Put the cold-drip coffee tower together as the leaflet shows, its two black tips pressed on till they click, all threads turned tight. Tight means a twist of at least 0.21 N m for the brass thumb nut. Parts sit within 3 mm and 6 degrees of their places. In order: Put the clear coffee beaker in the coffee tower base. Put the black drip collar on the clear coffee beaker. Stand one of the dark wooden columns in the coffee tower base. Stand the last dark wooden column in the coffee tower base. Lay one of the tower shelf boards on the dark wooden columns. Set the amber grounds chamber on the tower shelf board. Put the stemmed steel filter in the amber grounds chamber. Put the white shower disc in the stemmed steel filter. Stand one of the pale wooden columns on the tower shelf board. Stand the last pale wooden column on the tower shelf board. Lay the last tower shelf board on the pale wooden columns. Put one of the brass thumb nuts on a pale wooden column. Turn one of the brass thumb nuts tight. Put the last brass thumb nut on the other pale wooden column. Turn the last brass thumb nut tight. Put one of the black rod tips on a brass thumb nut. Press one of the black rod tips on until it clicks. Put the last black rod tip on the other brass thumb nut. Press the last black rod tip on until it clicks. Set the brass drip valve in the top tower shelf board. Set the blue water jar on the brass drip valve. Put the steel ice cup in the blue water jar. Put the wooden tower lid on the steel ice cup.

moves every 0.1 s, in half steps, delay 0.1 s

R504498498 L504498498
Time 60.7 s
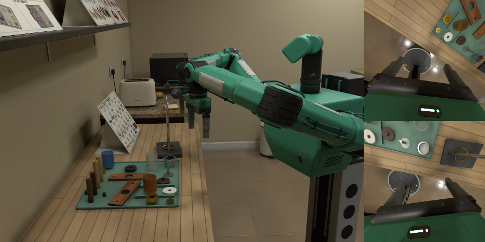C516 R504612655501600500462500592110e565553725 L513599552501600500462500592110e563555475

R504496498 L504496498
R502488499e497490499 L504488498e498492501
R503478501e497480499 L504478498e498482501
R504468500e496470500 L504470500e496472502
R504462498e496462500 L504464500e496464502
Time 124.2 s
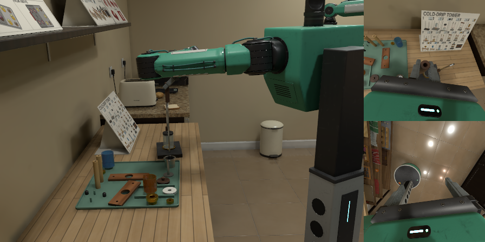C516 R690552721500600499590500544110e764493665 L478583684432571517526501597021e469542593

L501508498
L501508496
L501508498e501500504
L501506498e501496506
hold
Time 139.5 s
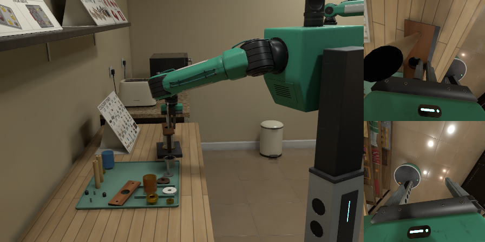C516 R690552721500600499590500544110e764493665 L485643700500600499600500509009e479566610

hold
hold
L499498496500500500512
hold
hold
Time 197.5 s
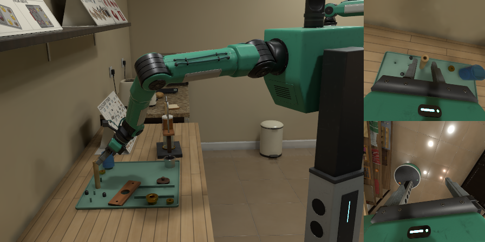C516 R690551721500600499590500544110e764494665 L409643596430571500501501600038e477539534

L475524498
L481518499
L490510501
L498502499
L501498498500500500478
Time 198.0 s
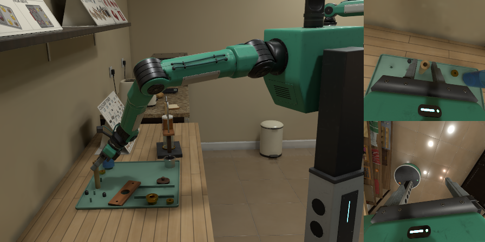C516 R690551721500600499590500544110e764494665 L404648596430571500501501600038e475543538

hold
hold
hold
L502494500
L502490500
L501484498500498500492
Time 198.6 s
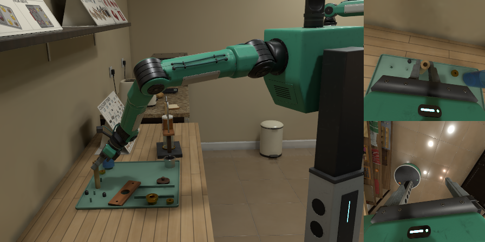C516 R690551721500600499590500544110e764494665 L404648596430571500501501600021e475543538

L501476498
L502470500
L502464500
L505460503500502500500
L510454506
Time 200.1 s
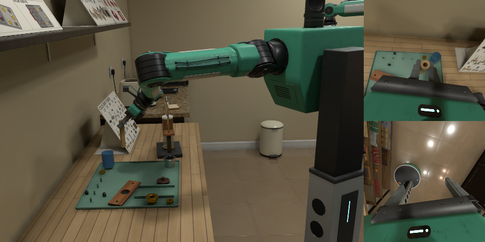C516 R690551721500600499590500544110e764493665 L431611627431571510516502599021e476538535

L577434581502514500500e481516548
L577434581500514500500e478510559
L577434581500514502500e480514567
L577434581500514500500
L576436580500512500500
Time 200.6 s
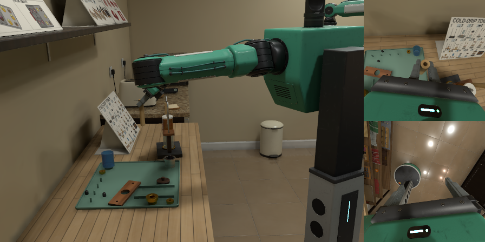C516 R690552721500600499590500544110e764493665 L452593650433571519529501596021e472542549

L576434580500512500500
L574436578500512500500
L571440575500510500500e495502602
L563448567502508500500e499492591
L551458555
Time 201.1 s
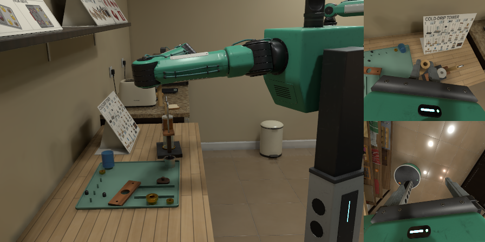C516 R690551721500600499590500544110e764493665 L472576672435572526539501592021e468545574

L533474541500504500500
L516492531
L501508520
L490518509
L487518499
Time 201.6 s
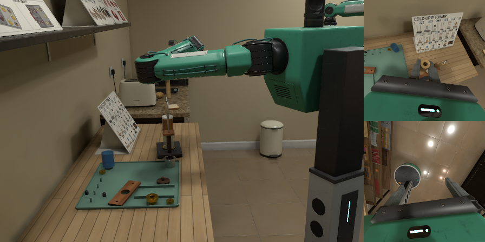C516 R690552721500600499590500544110e764493665 L479571684436572528542501591021e469545588

hold
hold
hold
hold
L501500498
L501502498
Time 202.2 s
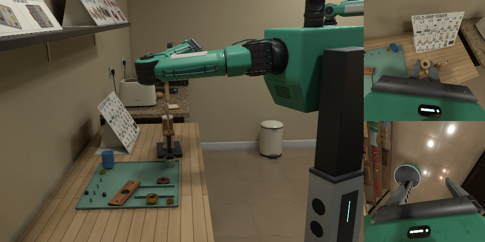C516 R690552721500600499590500544110e764493665 L478574684436572529542501591021e469545587

L501504498
L501506496
L501506496
L501508498
L501508498
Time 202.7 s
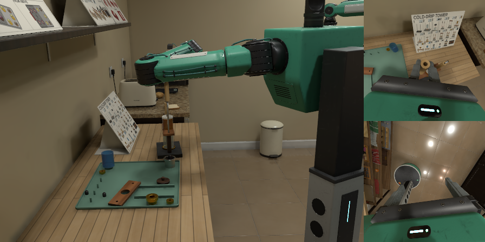C516 R690552721500600499590500544110e764493665 L478575684436572529542501591021e469546587

L501508498
L499508496
L501508498
L501506498
L501508498
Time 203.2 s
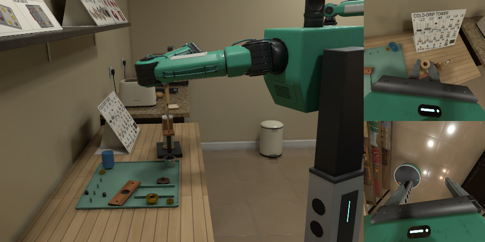C516 R690552721500600499590500544110e764493665 L478578684436572529542501591021e469547587

L500506498
hold
hold
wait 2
L501500496
hold
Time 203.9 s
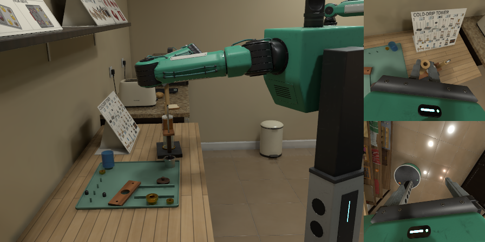C516 R690552721500600499590500544110e764493665 L478579684436572529542501591021e469548587

hold
L499498496
hold
hold
L501500496
L501510496
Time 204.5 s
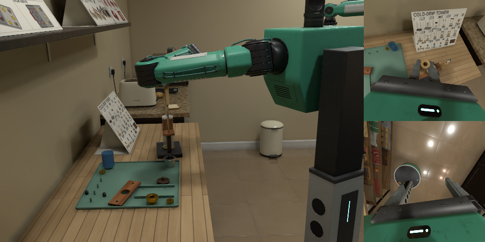C516 R690552721500600499590500544110e764493665 L478580684436572529542501591021e469548586

L501524498
L501536498
L499546496
L499558496
L499566496
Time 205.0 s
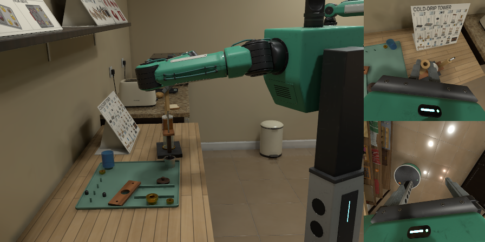C516 R690552721500600499590500544110e764493665 L478589684436571529542501591021e469551586

L499572496
L499574496
L499570496
L497562497500500500500
L497550497
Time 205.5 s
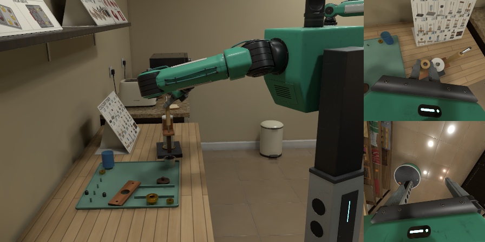C516 R690552721500600499590500544110e764493665 L478608684436571529542501591021e471559585

L497540497
L497530497
L497518497
L497508497
hold
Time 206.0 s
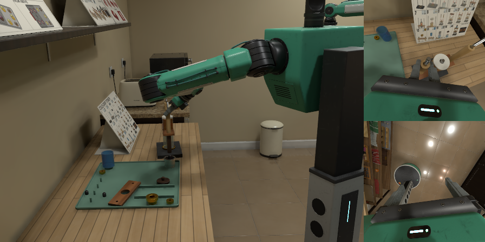C516 R690552721500600499590500544110e764493665 L478617684436571529542501591021e472563585

hold
L500498498500500500500
hold
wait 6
L500498498500500500514
hold
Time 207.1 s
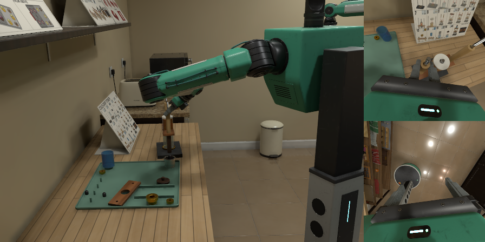C516 R690552721500600499590500544110e764493665 L478617684436571529542501591021e472563586

hold
hold
L505496495
L514488490
L525480483
L532476471500498500500
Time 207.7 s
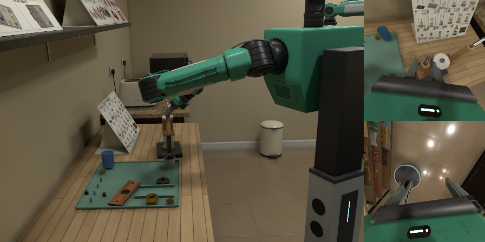C516 R690552721500600499590500544110e764493665 L479616683436571529542501591035e472563585

L533476459500496498500
L519486444499490494500
L498498428496484493486
L477514411495476489500e493482442
L461530398496466485500e494478429
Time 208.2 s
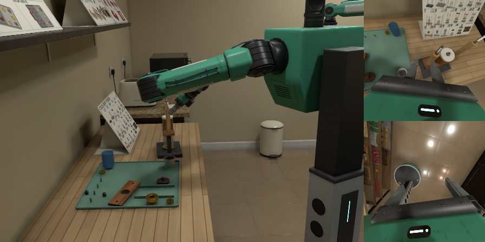C516 R690552721500600499590500544110e764493665 L485612671436573524536501593035e471561579

L447542392496458478500e498476422
L441546389495452474500e500470419
L439548390499446471500e503462423
L441550391501444471500
L442548393505442470500
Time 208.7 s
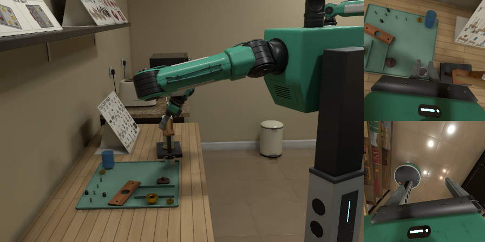C516 R690551721500600499590500544110e764494665 L471623642449586497495500600021e471553557

L442548395509440471500
L442548395511440472500
L443548399514440474500
L444546403518442475500
L442546403521446478500
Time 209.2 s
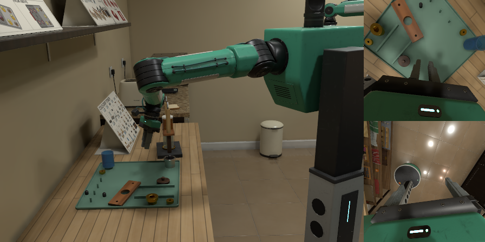C516 R690551721500600499590500544110e764493665 L455637613480597485442501581021e475541539

L440544404520448480500
L440544404519452485500
L444546411518458489500
L449548422516466492500
L462550442513474495500
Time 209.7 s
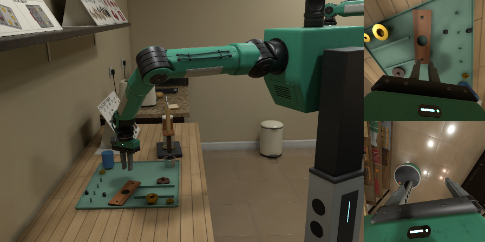C516 R690551721500600499590500544110e764493665 L439650587501600499411501545021e479533530

L476548463508484498500
L492542484504492499500
L501532496
L504516499
hold
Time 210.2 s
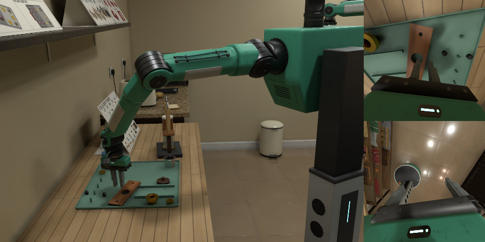C516 R689551721500600499590500544110e764493665 L433662578504600506405501532021e477538533

hold
hold
hold
hold
L502496501
hold
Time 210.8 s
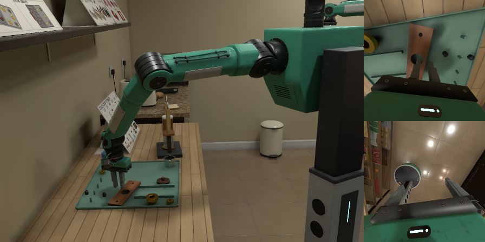C516 R690551721500600499590500544110e764493665 L433663578503600506405501532021e477538533

hold
L502500500
L500508502
L500516502
L503524503
L503526503
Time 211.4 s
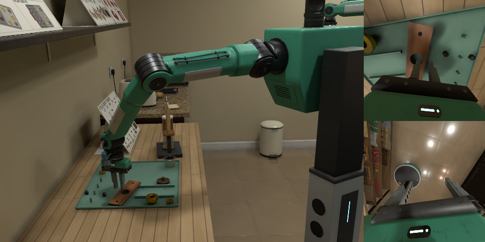C516 R690551721500600499590500544110e764493665 L433665578503600506405501532021e477540534

L502520501
L502514500
hold
L501500498502500500479
hold
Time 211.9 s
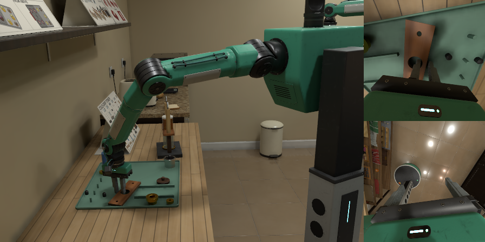C516 R690551721500600499590500544110e764493665 L433670579503600506405501532021e476543537

hold
hold
hold
L502494500
L502490500
L502482500
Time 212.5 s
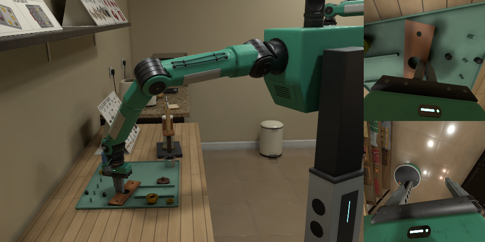C516 R690551721500600499590500544110e764493665 L433670579504600507405501532009e476543536

L502474500
L502460500500504500500
L504444499500510500500
L501424498500518500500
L502408500498526500500
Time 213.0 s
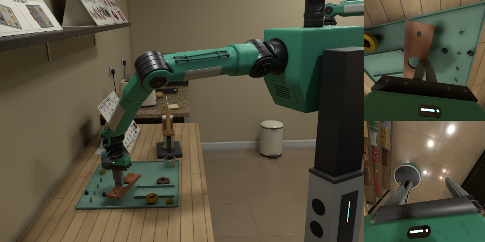C516 R689551721500600499590500544110e764493665 L433659579504600507407501537009e477537533

L507394504498532500500e523456459
L511390512500536500500e525458461
L516396523500540500500e521464470
L525406535498542500500
L531416550500544500500
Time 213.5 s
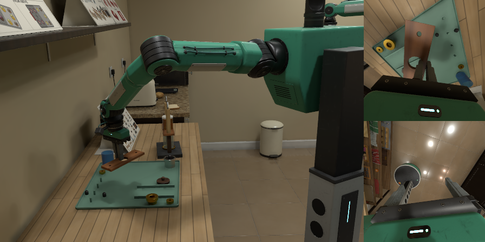C516 R690551721500600499590500544110e764493665 L436632583505600504425501566009e483525523

L538426560500546500500
L546440573500550502500
L551450584500554502500
L555460593498558500500
L559466600498562500500
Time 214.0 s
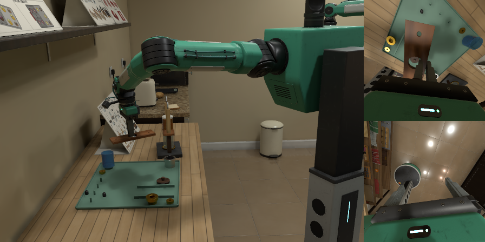C516 R690551721500600499590500544110e764493665 L447614603505600501464500593009e483525523

L561468602500564502500
L561468600502564501500
L561468600500564502500
L561466602500564502500
L561468602500564502500
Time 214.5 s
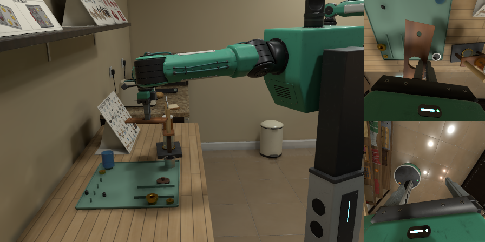C516 R690551721500600499590500544110e764493665 L463606631504600498525501597009e475539539

L561468602500564502500e478548601
L561468600500562500500e483538610
L561468602502560500500
L561468600502558501500
L561466600502556501500
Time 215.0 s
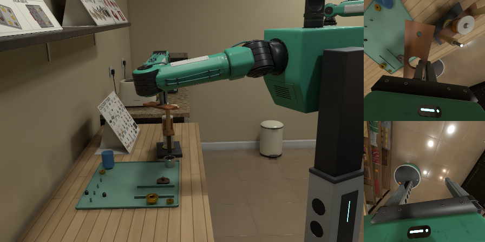C516 R690552721500600499590500544110e764494665 L479598660502600498575500566009e469552566

L561468600502552501500
L561470600502548501500
L558472599500542500500
L555478593500538500500
L547490579502530501500
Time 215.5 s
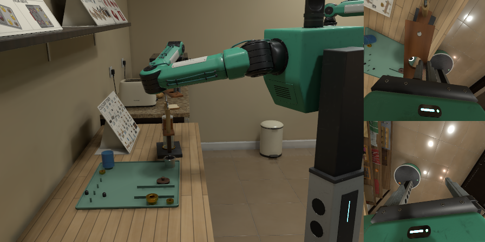C516 R690552721500600499590500544110e764494665 L494590689501600498597500525009e472556599

L539504562502522501500e526500568
L525520541502514500500e520504544
L516532523502508500500e512510524
L506534509502504500500
L500530500
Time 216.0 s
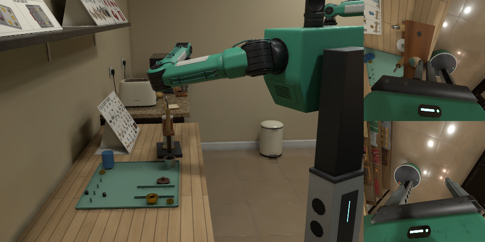C516 R690552721500600499590500544110e764494665 L502595702500600498600500509009e478557615

L500516498
L499504496
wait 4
L499498496
L499498494
hold
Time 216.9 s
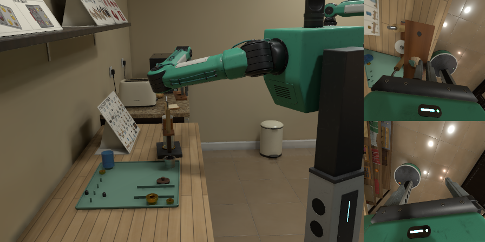C516 R690552721500600499590500544110e764494665 L502598702501600499600500509009e478559614

hold
hold
L483498496
L464496495
L449496493
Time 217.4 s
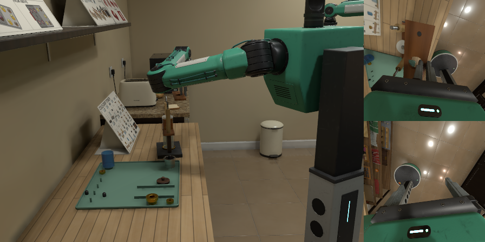C516 R690552721500600499590500544110e764494665 L499598702501600499600500509009e478559614

L440496493
L444496492
L455498493500500502500
L470504495
L485508498
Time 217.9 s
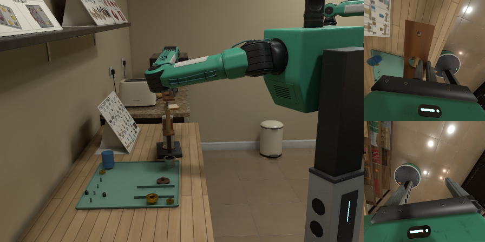C516 R690552721500600499590500544110e764494665 L486598701500600499600500509009e476557610

L495506497
hold
hold
hold
L501502498
L501508498
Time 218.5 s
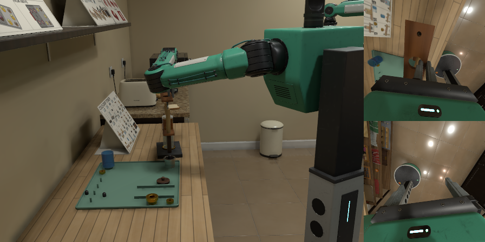C516 R690552721500600499590500544110e764494665 L484599701500600499600500509009e476558609

L500510498
L500508498
L499508496
L501510496
L501510496
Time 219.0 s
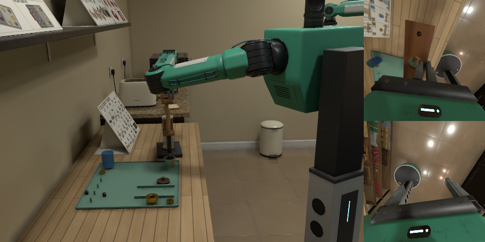C516 R690552721500600499590500544110e764494665 L484602701500600499600500509009e476559609

L500510498
L500510498
L500508498
L500508498
L501510496
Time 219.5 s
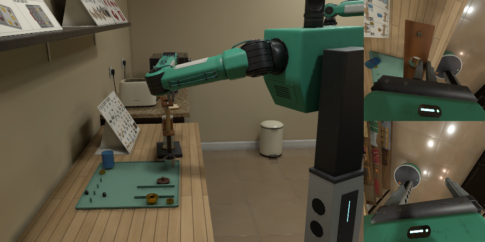C516 R690552721500600499590500544110e764494665 L484605701500600499600500509009e476560609

L501510496
L500508498
L500508498
L500498498
hold
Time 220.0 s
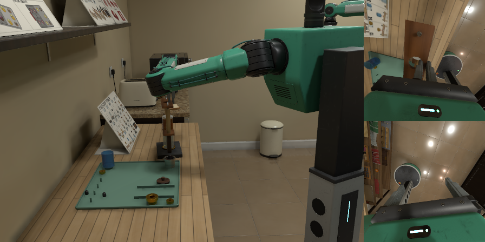C516 R690552721500600499590500544110e764494665 L485607700500600499600501509009e477561609

hold
hold
hold
hold
L499494496
L499490496
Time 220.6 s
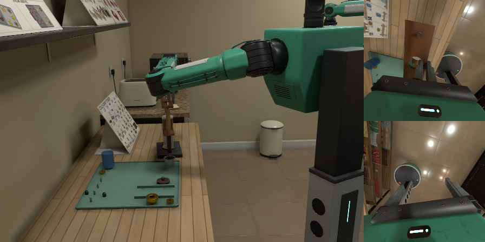C516 R690552721500600499590500544110e764494665 L484607700500600499600500509009e477561609

L500492498500500500500
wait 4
L501496498
L501498498
L501502498
L501506498
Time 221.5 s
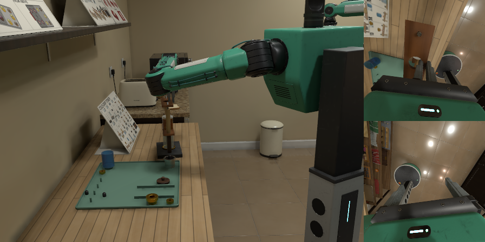C516 R690552721500600499590500544110e764494665 L485606701500600499600500509009e477561609

L501508498
L501508498
L500506498
L500506498
L499506496
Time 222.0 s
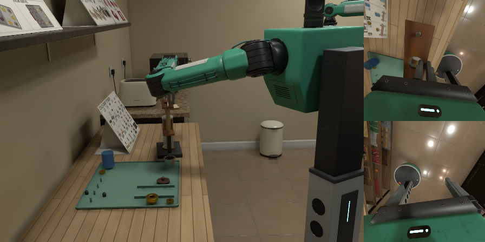C516 R690552721500600499590500544110e764494665 L485608701500600498600500509009e477562609

L499506496
hold
hold
L501500498500500500512
hold
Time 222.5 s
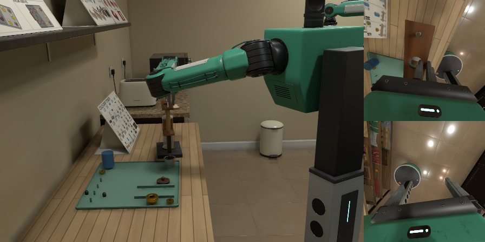C516 R690552721500600499590500544110e764494665 L485610701500600499600500509009e477562609

hold
hold
L500492498
L500484498
L500478498
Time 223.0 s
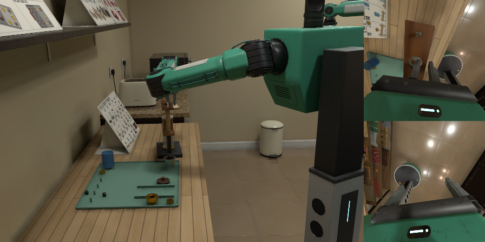C516 R690552721500600499590500544110e764494665 L485609701500600498600500509021e477562609

L501474496
L501476496
L501482498
L500480498
L500468498
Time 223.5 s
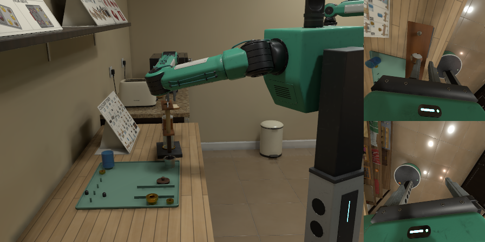C516 R690552721500600499590500544110e764494665 L485604701500600498600500509021e476560609

L496460493
L491460488
L476468477500500500514
L462482464
L446500452
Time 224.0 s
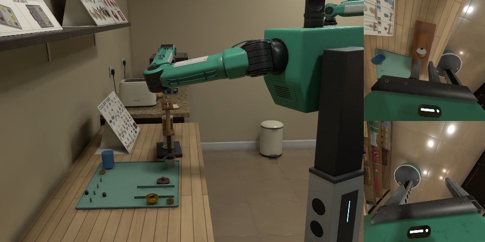C516 R690552721500600499590500544110e764494665 L481595697500600499600500509031e475557608

L431516441500502500500e483496442
L421532434e483496434
L418542428500502500500
L415548427500504500500
L413548427
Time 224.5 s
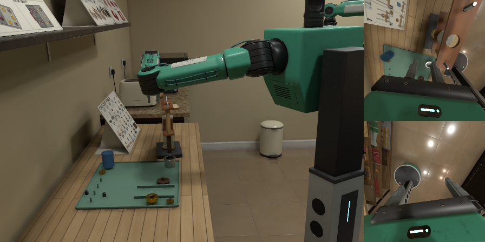C516 R690551721500600499590500544110e764494665 L461602680500600499600500507035e471556591

L415548427500502500500
L415548427500502500500
L415548427500504502500
L415548427502504501500
L417548426e498496469
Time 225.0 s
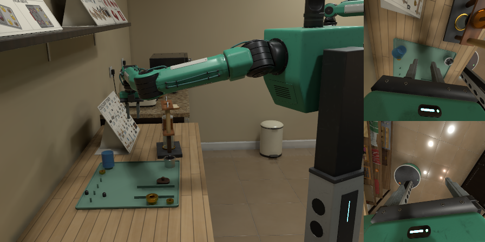C516 R690551721500600499590500544110e764494665 L437616660500600499600500504035e470557575

L415548427500502500500
L416552429500504500500
L420558432
L428566436500502502500
L436576444500502502500
